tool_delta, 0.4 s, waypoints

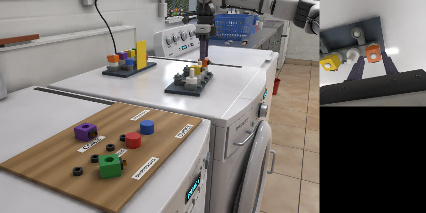R 176 219 1128, 1 100 0, 34 0 94, 44. Base. Camera 317, 0 36 93, 100 0 0

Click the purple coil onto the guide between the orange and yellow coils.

R515436473500500504508 B500500500
